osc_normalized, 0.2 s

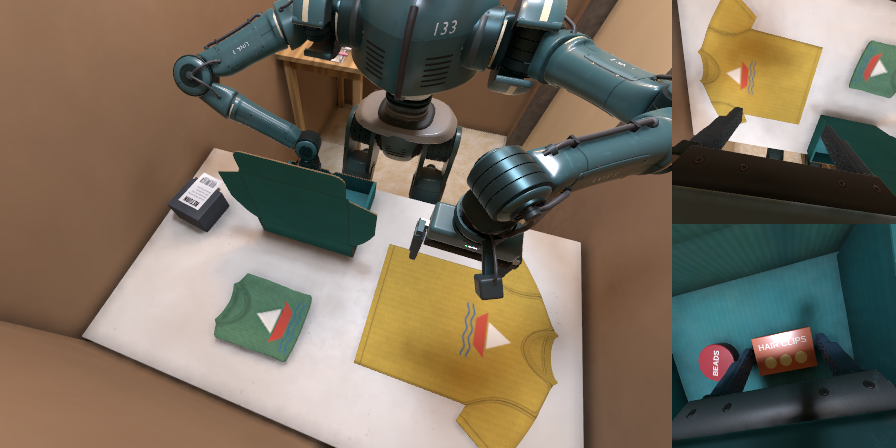R 299 -198 20, 30 0 -95, 1 -100 0, 86. L 507 181 353, 0 0 -100, 0 -100 0, 110. Base. Camera 748 96 832, -45 -21 -87, -35 94 -4

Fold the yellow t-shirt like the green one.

[0.009, -0.002, 0.125, 0.002, 0.019, 0.000, -0.57, 0.035, 0.070, -0.125, 0.008, -0.011, 0.181, -0.85, 0.000, 0.000, 0.000]
